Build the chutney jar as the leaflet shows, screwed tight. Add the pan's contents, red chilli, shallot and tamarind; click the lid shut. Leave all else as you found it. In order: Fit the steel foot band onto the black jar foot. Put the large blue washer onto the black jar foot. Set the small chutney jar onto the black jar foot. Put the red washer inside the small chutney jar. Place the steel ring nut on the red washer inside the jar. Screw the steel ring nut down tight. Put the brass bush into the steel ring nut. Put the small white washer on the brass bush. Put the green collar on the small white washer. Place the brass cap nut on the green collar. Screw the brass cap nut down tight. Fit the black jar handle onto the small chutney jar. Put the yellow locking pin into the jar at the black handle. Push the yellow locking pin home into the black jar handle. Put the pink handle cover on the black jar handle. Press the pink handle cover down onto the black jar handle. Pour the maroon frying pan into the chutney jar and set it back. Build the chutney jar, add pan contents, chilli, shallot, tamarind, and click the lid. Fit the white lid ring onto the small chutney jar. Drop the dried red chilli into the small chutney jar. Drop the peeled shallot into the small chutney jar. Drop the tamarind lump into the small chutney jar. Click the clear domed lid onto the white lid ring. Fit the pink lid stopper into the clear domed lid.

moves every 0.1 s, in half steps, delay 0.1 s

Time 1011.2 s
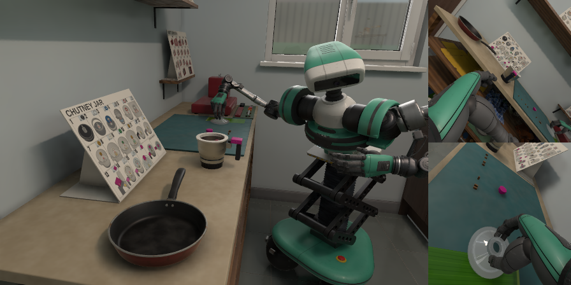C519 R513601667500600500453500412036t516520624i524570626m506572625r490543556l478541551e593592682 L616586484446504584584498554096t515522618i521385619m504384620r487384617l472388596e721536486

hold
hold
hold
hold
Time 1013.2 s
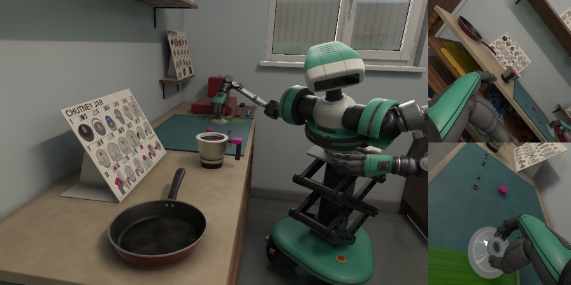C519 R513601667500600500453500412036t516520624i524570626m506572625r490543556l478541551e593592682 L616586484446504584584498554096t515522618i521385619m504384620r487384617l472388596e721536486

R500482496
R499460490
R498434470
R496416448502502500500
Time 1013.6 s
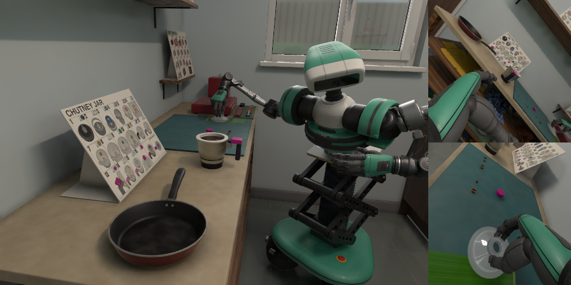C519 R513596665500600500453500412036t516520624i524570626m506572626r490543556l478541551e592591682 L616586484446504584584498554096t515522618i521385619m504384620r487384617l472388596e721536486

R494406432502504500500
R496404422500504500500
R495416410500504500500
R494432396500504500500e455460492
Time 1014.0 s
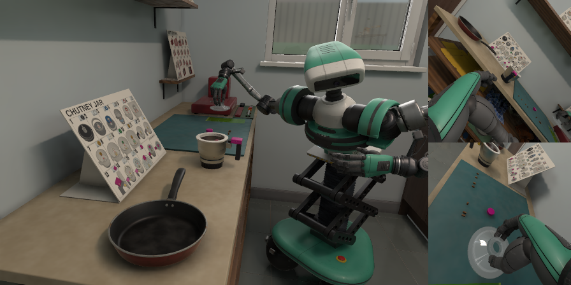C519 R512576650500600500451500413036t516520624i524570626m506572626r490543556l478541551e582585681 L616586484446504584584498554096t515522618i521385619m504384620r487384617l472388596e721536486

R493456386
R492476378500504500500
R492490376
R492496374498504500500
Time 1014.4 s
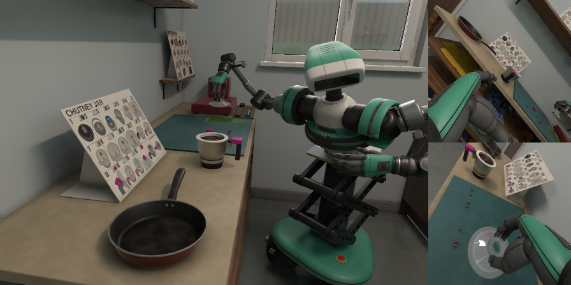C519 R510568625500600501449501414036t516520624i524570626m506572626r490543556l478541551e572577678 L616586484446504584584498554096t515522618i521385619m504384620r487384617l472388596e721536486

R490500374498504500500
R490502374498504500500t503522495i498490497m500489496
R492502374498504500500
R490500374498504500500
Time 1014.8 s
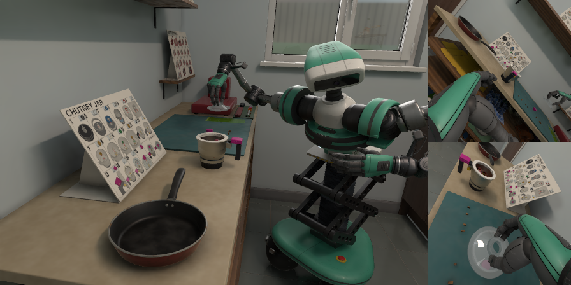C519 R508568598501600500446501416036t516520624i524570625m507571625r490543556l478541551e561570673 L616586484446504584584498554096t515522618i521385619m504384620r487384617l472388596e721536486

R490500374500504502500
R490500374500504502500
R490500374498506502500e442464428
R490500374
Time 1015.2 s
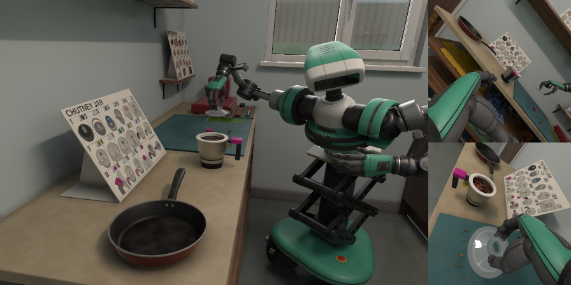C519 R506568571501600501444501417036t517520624i523570625m507571625r490543556l478541551e549561661 L616586484446504584584498554096t515522618i521385619m504384620r487384617l472388596e721536486

R490502374498504500500
R488498375
R488498375498504502500
R488500375498506502500e471472394
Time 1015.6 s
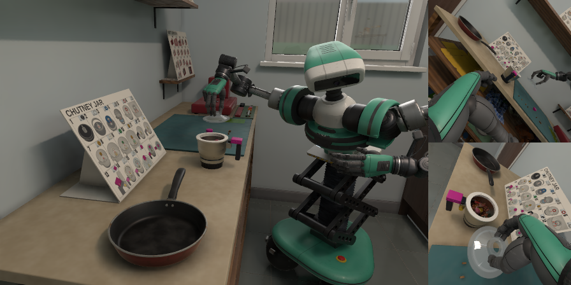C519 R504568544501600500442501418036t517520624i523570625m507571625r490543556l478541551e539553642 L616586484446504584584498554096t515522618i521385619m504384620r487384617l472388596e721536486

R490500374500506502500t500522494e479478389
R488502379500504502500e487482387
R490506399498504502500
R492516428
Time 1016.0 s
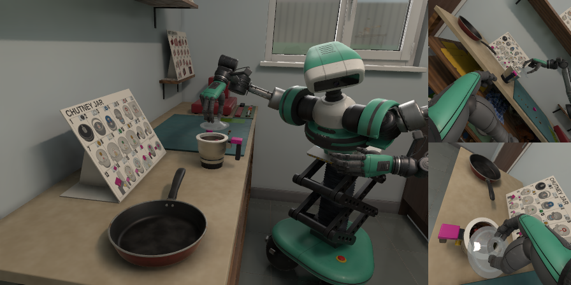C519 R502568518501600501440502420035t516520624i523570625m507571625r490543556l478541551e534547618 L616586484446504584584498554096t515522618i521385619m504384620r487384617l472388596e721536487

R493510462
R495504490
hold
hold
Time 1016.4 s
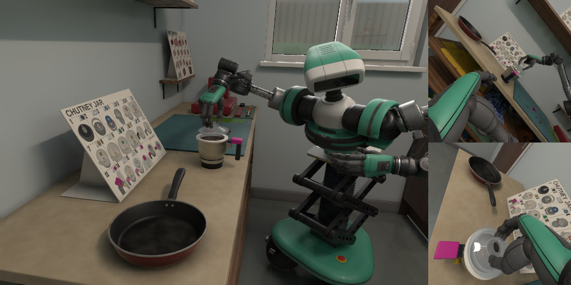C519 R502571511501600500439501421035t516520624i523570625m507572625r490543556l478541551e534547609 L616586484446504584584498554096t515522618i521385619m504384620r487384617l472388596e721536487

hold
hold
R500498500
hold
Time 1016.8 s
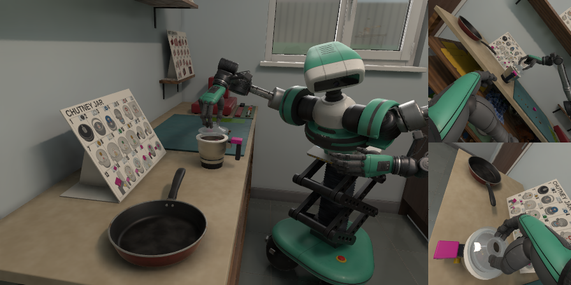C519 R502571511501600500439500421035t516520624i523570625m507572625r490543556l478541551e534547610 L616586484446504584584498554096t515522618i521385619m504384620r487384617l472388596e721536487

hold
hold
hold
hold
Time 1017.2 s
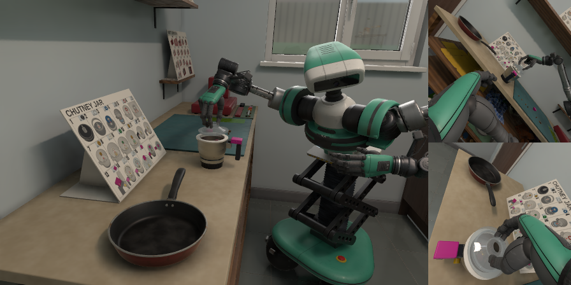C519 R502571511500600500439500421035t516520624i523570625m507572625r490543556l478541551e534547610 L616586484446504584584498554096t515522618i521385619m504384620r487384617l472388596e721536487

hold
hold
hold
hold
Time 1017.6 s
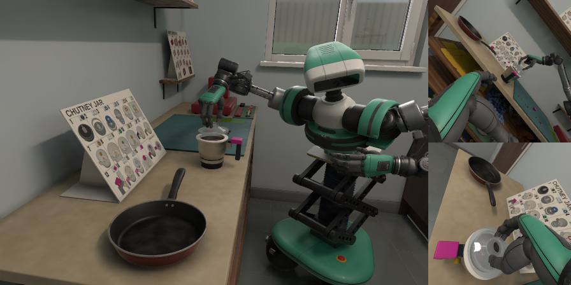C519 R502571511500600500439500421035t516520624i523570625m507572625r490543556l478541551e534547610 L616586484446504584584498554096t515522618i521385619m504384620r487384617l472388596e721536487

hold
hold
hold
hold
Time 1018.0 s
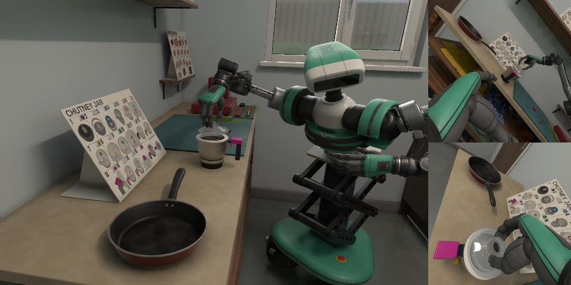C519 R502571511500600500439500421035t516520624i523570625m507572625r490543556l478541551e534547610 L616586484446504584584498554096t515522618i521385619m504384620r487384617l472388596e721536487

hold
hold
hold
hold
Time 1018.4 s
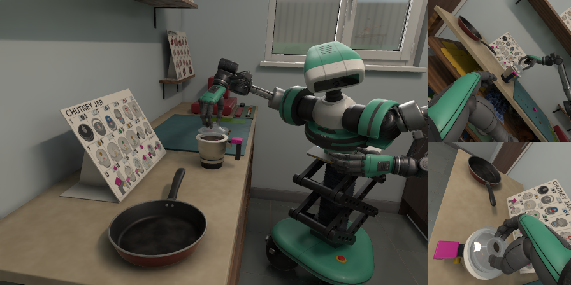C519 R502571511500600500439500421035t516520624i523570625m507572625r490543556l478541551e534547610 L616586484446504584584498554096t515522618i521385619m504384620r487384617l472388596e721536487

hold
hold
hold
hold
